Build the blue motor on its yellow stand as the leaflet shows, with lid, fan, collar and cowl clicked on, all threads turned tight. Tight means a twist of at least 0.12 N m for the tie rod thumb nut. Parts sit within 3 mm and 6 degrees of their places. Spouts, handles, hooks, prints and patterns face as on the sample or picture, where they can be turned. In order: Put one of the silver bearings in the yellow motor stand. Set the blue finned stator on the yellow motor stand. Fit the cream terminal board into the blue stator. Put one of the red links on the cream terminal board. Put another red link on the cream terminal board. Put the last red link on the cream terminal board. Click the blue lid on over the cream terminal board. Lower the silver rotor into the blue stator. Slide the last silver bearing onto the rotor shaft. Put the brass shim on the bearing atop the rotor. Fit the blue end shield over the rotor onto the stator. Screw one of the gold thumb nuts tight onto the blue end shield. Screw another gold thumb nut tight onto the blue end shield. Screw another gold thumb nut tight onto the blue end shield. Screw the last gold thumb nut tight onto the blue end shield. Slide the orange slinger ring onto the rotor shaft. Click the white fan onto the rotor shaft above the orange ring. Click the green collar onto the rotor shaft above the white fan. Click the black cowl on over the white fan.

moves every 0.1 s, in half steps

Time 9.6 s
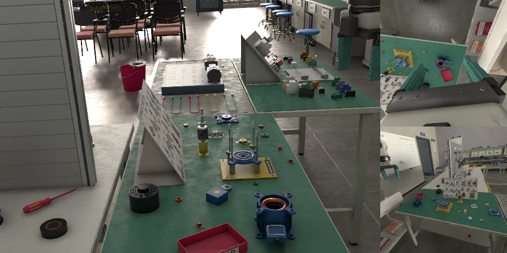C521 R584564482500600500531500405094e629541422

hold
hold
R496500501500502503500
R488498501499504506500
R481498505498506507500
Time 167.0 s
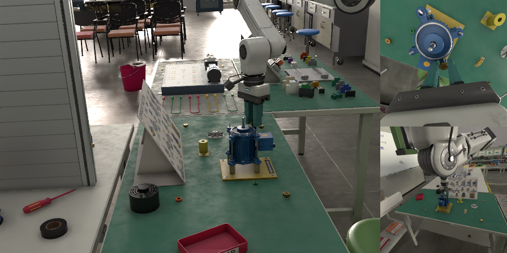C521 R541625573501600500435501576025e541516643

R500498500500456500500
R500498500
hold
R500500500500500500487
R500500500
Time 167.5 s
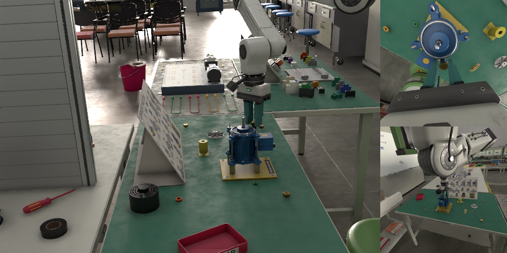C521 R541625573501600500427501568025e541517643

hold
hold
hold
hold
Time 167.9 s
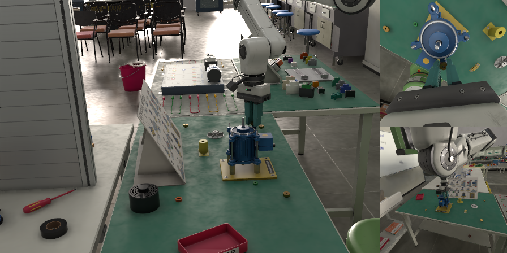C521 R541625573501600500427501568019e541517643

R500500500500526500500
R500500500500570500504
R500500500500604500500
R500500500500614500500
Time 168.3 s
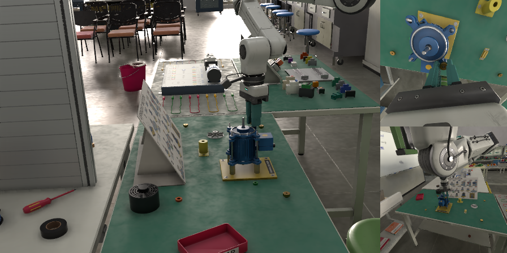C521 R541625573500600500471501596019e542522647

R500500500500616500500e510546522
R500500500500616500500
R500500500500616500500
R500500500499616498500
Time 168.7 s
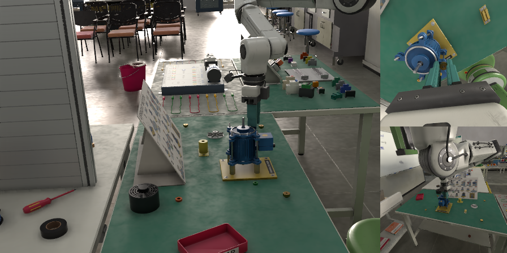C521 R541625573500600500551500586019e544532652

R500500500499618498500e513544517
R500500500500618500500
R501500502500616500500
R501500502499616498500
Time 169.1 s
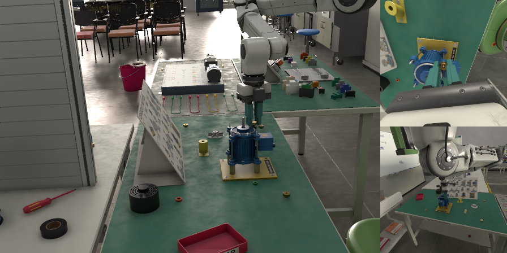C521 R541625573500600499598500520019e548542656

R501500502499616498500
R501500502501616498500e517550508
R501500502501616498500
R501500502499618498500
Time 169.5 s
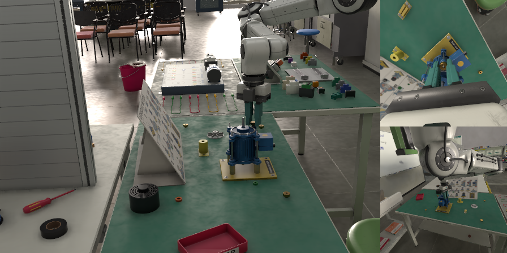C521 R541625573500600500580500441019e551553657

R501500502500618500500e521552502
R501500502499616498500
R501500502499616498500
R501500502499616498500e524554495
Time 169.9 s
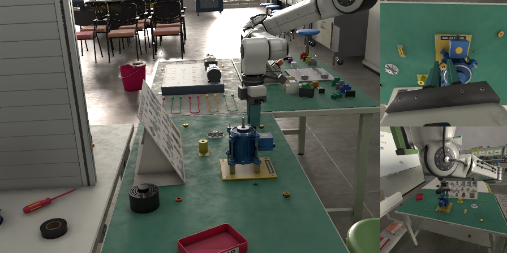C521 R541625573500600500520499402019e556565658

R501500502500616500500
R501500502502616499500
R501500502502618499500e528558488
R501500502499618498500
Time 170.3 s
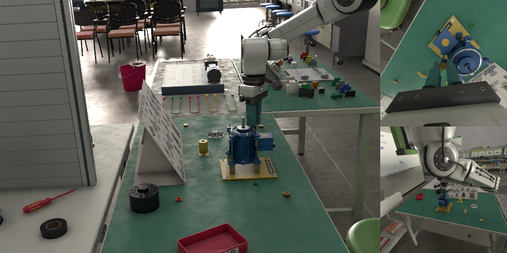C521 R541625573500600500433500426019e562577656

R501500502499592498500
R501500502500546500500
hold
hold
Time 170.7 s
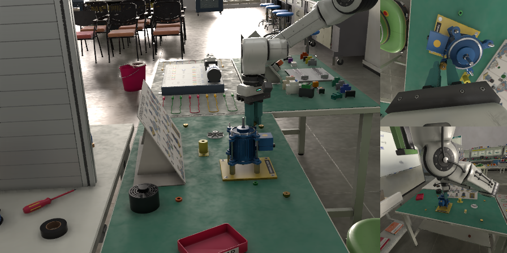C521 R541625573500600499413500450019e566583654

R501500502502500499510
R501500502502500499506
hold
hold
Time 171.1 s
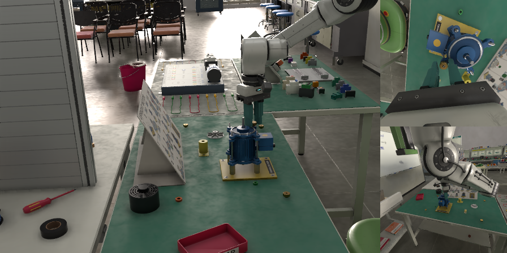C521 R541625573501600500413500451025e565583654

R502498499500490500500
R501498498500452500500e482468509
R499500498501410502500
R500500500501388502500
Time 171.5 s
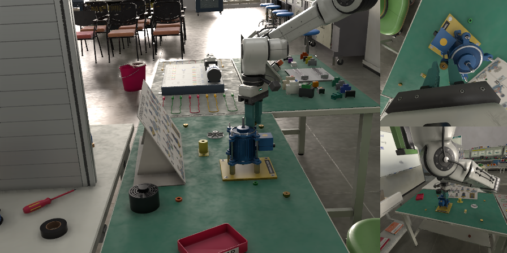C521 R540625573500600500433500426025e562578655

R502498499500384500500e471440515
R502498499500382500500
R500500500500382500500
R500500500500384500500e474442505
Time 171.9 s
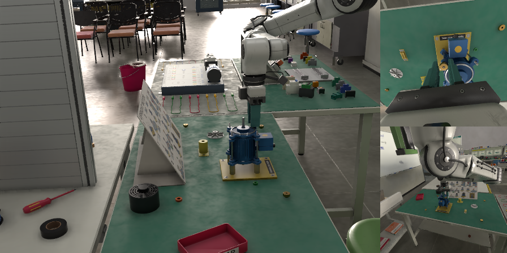C521 R541625573500600500521500402025e557566657

R498498501500384500500
R500498500500384500500
R500500500500384500500e477440498
R502500499500382500500
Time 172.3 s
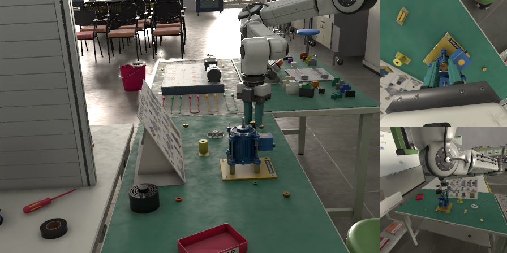C521 R540625573500600500586500449025e552554657

R500498500500382500500
R500498500500384500500
R500500500500384500500e483446492
R500500500500384500500
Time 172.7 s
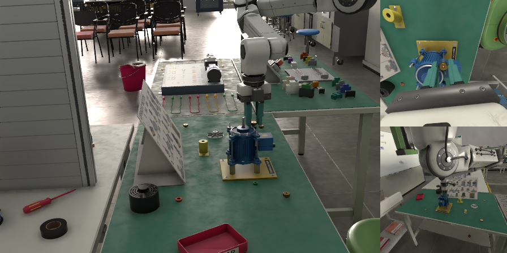C521 R541625573500600500595500530025e548543656

R500498500500384500500
R500498500498382501500
R502500499498382501500e487448483
R500500500500384500500
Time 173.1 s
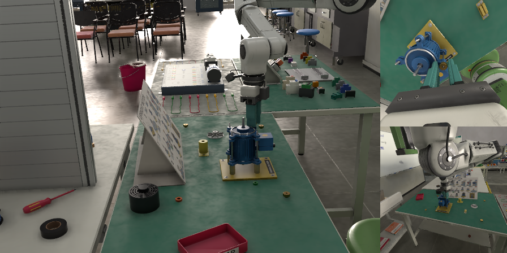C521 R541625573500600499541500591025e545533653

R500498500501384502500
R500498500500384500500
R502498499500382500500
R500500500500384500500e489452470
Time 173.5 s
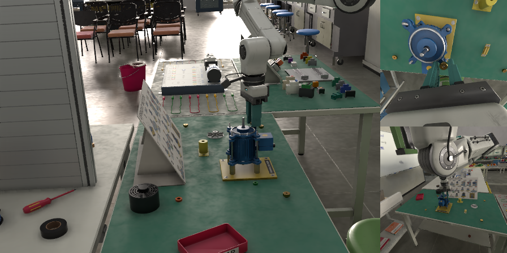C521 R541625573501600500460500592025e542523647

R500500500498384501500
R500498500498384501500
R500498500501390502500
R500498500501428502500e495470474
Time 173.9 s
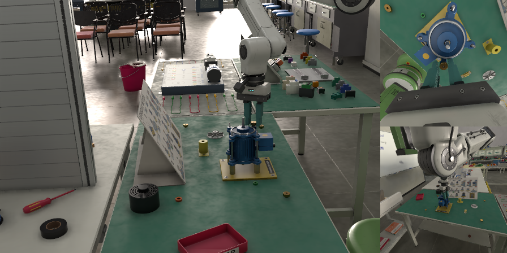C521 R541625573500600500407500537025e540514641

R500500500500472500500
hold
R502500499500500500487
hold
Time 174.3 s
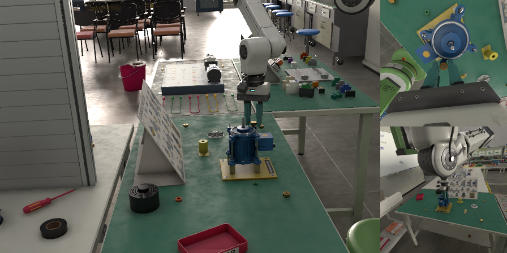C521 R541625573500600500405500532025e540512640

hold
hold
hold
hold
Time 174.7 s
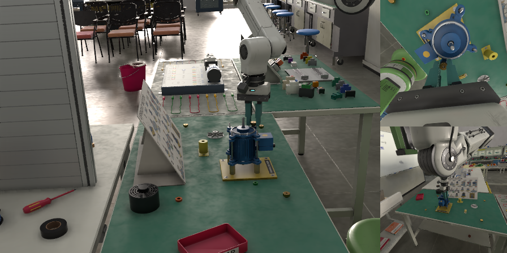C521 R541625573500600500405500532019e540512640

R500500500499508498500e502512506
R500500500499548498500e508546535
R500500500500590500500
R500500500500612500500
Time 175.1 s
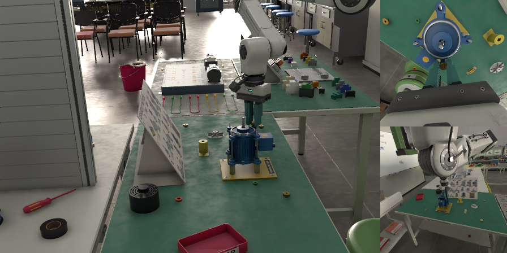C521 R541625573500600500426500568019e541519645

R500500500500616500500
R500500500499618498500
R500500500499618498500
R500500500500618500500
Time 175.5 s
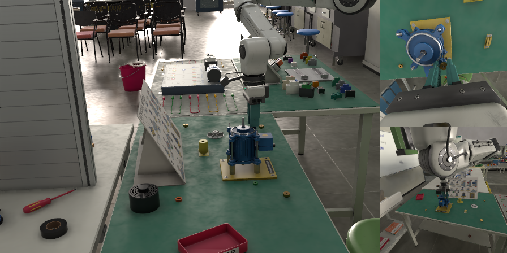C521 R541625573501600500491500600019e544530651

R500500500500616500500
R500500500500616500500e514544519
R500500500500616500500
R500500500500618500500
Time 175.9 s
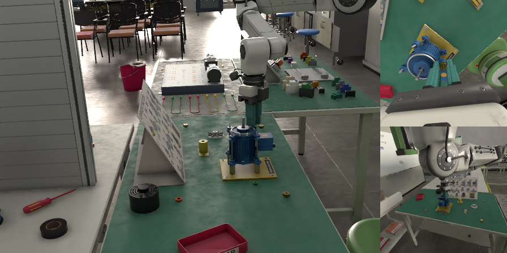C521 R541625573500600500575500566019e547540655

R500500500500618500500
R500500500500616500500
R501500502499616498500e520550511
R501500502499618498500
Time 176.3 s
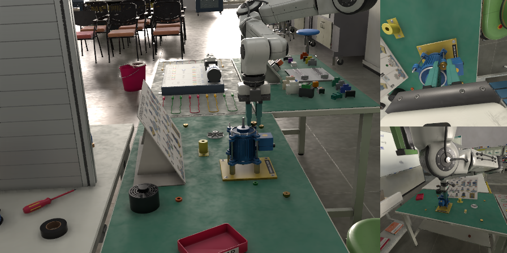C521 R541625573500600500599500489019e550551657

R501500502499618498500
R500500500500616500500
R500498500499616498500e516538499
R501498502499618498500e515530500
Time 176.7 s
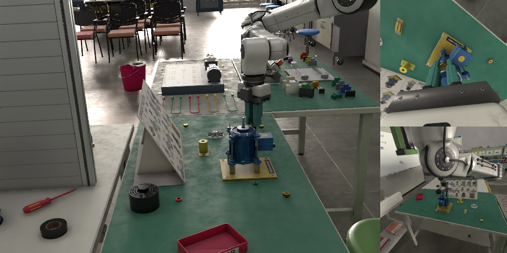C521 R541625573500600500558500419019e555561658

R501498502500618500500
R501498502500616500500
R501498502499616498500e527556492
R501498502499618498500
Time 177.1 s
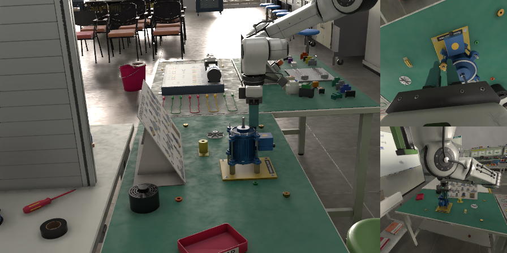C521 R541625573500600500489500401019e559572657

R501498502500618500500
R501498502500616500500e529556483
R501498502500608500500
R501498502500570500500
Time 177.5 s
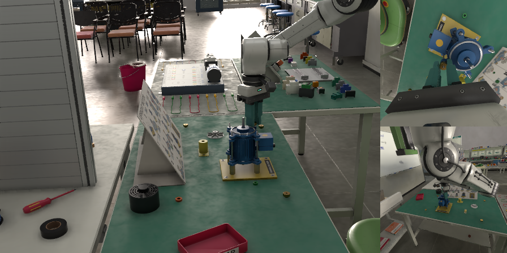C521 R541625573500600500416500446019e565584654

R501498502500528500500
hold
hold
R501498502502500499510
R501498502502500499506
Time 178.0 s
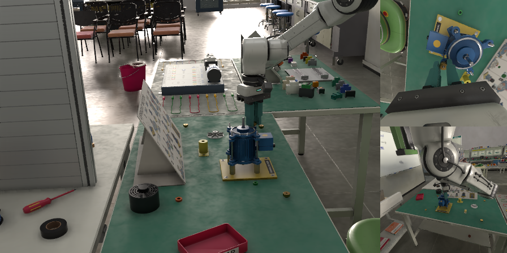C521 R541625573500600499413500451019e567586653

hold
R501498502500498500500
hold
hold
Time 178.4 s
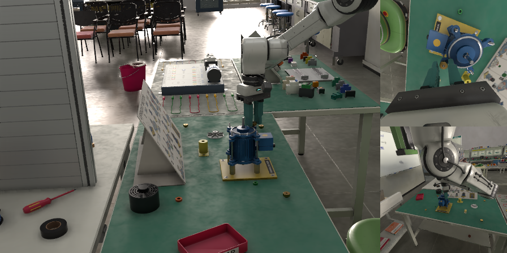C521 R540625573500600500412500452025e567586653

R502500499500490500500
R502500499500452500500e484470511
R500500500500410500500
R500500500500388500500
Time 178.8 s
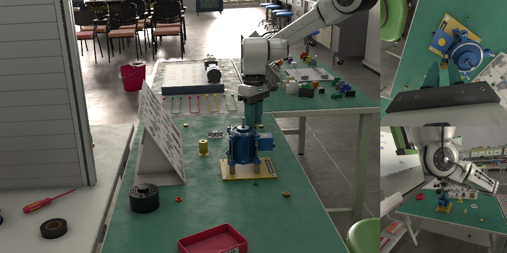C521 R541625573500600500426500433025e564580655

R500500500500384500500e469440515
R502498499500384500500
R502498499500384500500e470438511
R500498500498384501500
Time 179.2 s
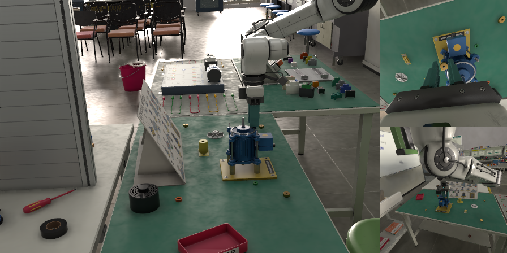C521 R541625573500600500509500400025e558568657

R498500501498382501500
R500500500500382500500e475440501
R499500498501384502500
R499498498501384502500
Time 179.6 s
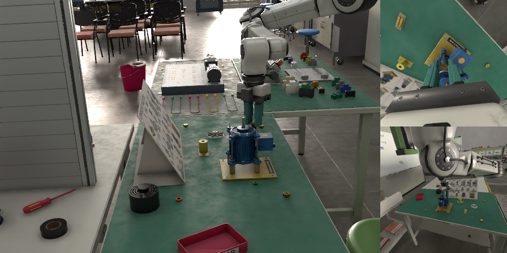C521 R541625573500600500580500440025e553556658

R500498500500384500500
R500498500500384500500e479442493
R500500500500384500500
R500500500500382500500
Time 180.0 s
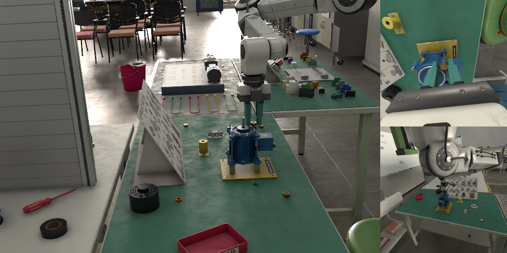C521 R541625573500600500598500519025e548545656

R500498500500382500500
R501498502500384500500e486448487
R502498499498384501500
R500500500498384501500
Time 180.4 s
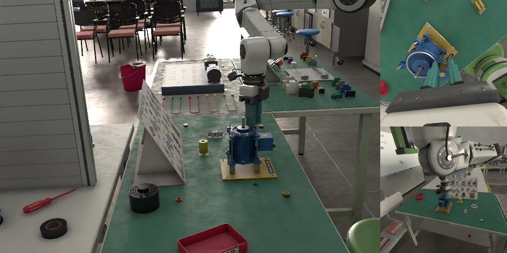C521 R541625573500600500552500586025e545535653

R500500500500382500500e485448475
R500498500501382502500
R502498499500384500500
R502498499500384500500
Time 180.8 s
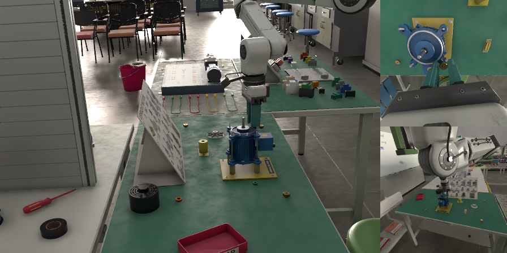C521 R541625573500600500471500596025e542525648

R500500500500384500500e490452472
R500500500498382501500
R500498500498390501500
R500498500500430500500
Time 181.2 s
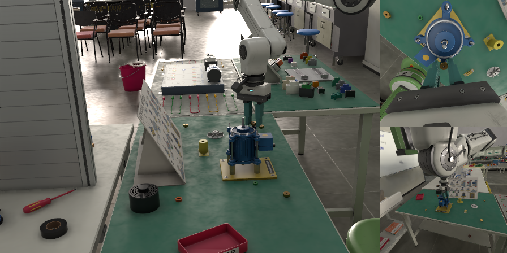C521 R541625573501600500410501544025e541516643

R500498500500472500500
R500500500
R500500500500500500487
hold
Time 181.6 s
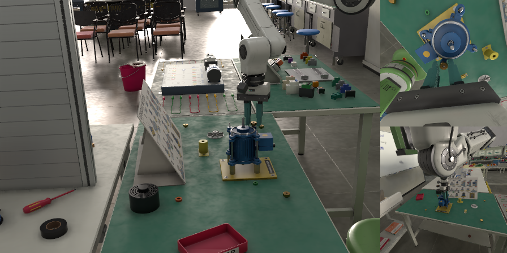C521 R541625573501600500405501532025e540514642

hold
hold
hold
hold
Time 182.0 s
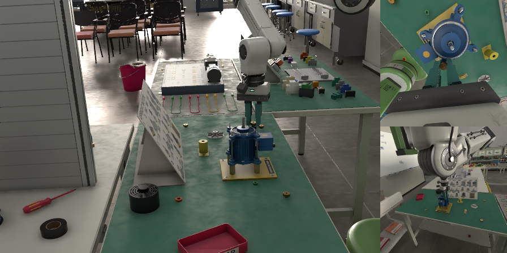C521 R541625573501600500405501532019e540514642

R500500500500508500500
R500500500500548500500
R500500500500590500500e505530524
R500500500500612500500
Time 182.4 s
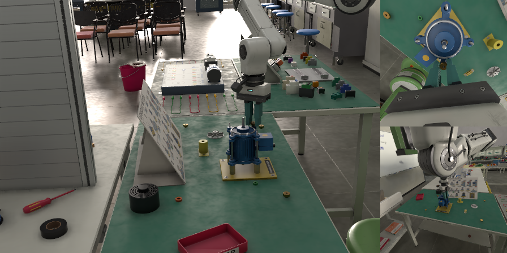C521 R541625573500600500420501560019e541518644

R500500500500616500500
R500500500500616500500
R500500500499618498500e511542524
R500500500499618498500
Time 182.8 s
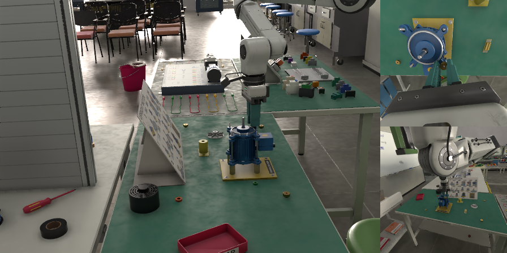C521 R541625573500600500491500600019e543527650

R500500500499616498500
R500498500500616500500
R500498500500618500500
R500498500500618500500e515548516
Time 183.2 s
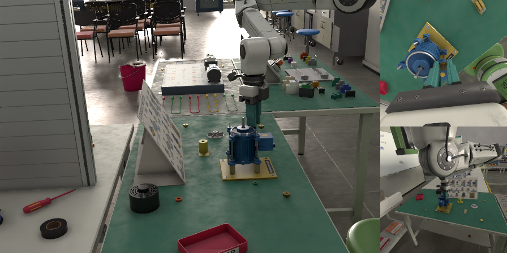C521 R541625573500600500568500573019e546538654

R500498500500616500500
R500498500500616500500
R500498500499618498500e518550511
R500498500499618498500
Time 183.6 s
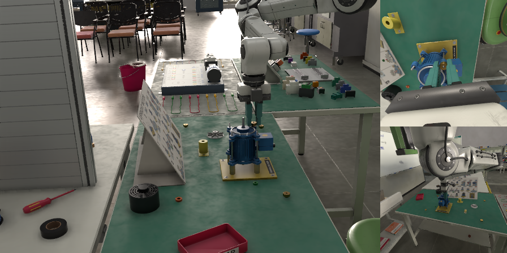C521 R541625573500600500600500509019e550548657

R500498500499616498500
R500498500499616498500
R501498502499618498500e521550502
R501498502500618500500
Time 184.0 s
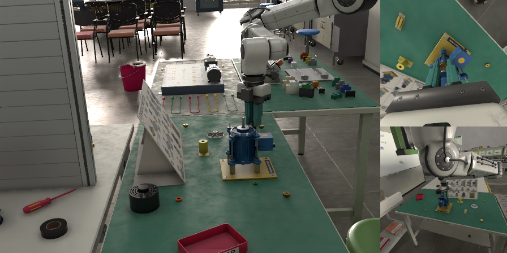C521 R541625573500600500566500425019e554560658

R501498502500616500500
R501498502499616498500
R501498502499618498500e527556492
R501498502500618500500
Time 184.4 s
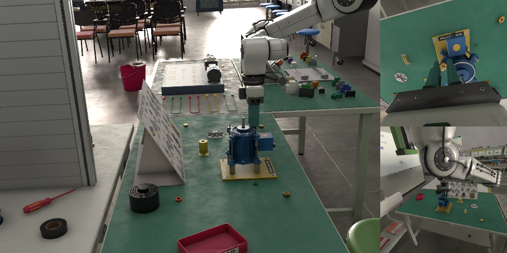C521 R541625573500600500488500401019e559572657

R501498502500616500500
R501498502500616500500e530558483
R501498502500610500500
R501498502500572500500
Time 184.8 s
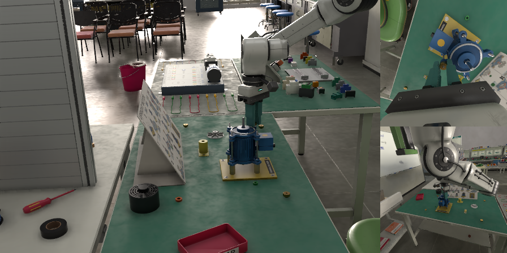C521 R541625573500600500419500441019e566584653

hold
hold
hold
R501498502500500500510
R501498502500500500506
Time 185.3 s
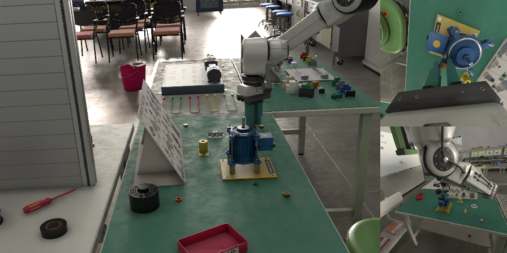C521 R541625573500600499412500452019e567586653

hold
hold
hold
R502500499
